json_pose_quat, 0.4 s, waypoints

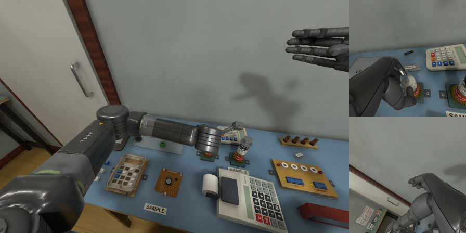R 462 -114 505, -19 98 -3, 98 19 -1, 96, tips 15 -12 123, 21 106 124, 4 106 125, -13 107 122, -28 104 102. L 495 23 92, 20 -30 -93, -83 -56 0, 17, tips 17 -25 107, 17 -69 108, 7 -45 63, -10 -43 56, -22 -42 51. Camera 103 30 568, 70 28 -65, 36 -93 -2
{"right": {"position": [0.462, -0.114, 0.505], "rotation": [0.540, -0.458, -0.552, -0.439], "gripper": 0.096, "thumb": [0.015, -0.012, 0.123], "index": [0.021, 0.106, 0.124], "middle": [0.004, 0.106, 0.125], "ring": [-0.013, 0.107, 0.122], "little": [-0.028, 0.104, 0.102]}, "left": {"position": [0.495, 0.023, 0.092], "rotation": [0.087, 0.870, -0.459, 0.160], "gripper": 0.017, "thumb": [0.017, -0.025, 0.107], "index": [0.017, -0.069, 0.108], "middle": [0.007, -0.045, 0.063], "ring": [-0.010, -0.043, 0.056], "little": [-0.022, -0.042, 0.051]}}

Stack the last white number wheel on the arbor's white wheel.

{"right": {"position": [0.461, -0.114, 0.505], "rotation": [0.540, -0.458, -0.553, -0.439]}, "left": {"position": [0.495, 0.023, 0.089], "gripper": 0.016, "thumb": [0.017, -0.024, 0.107], "index": [0.017, -0.070, 0.108]}}
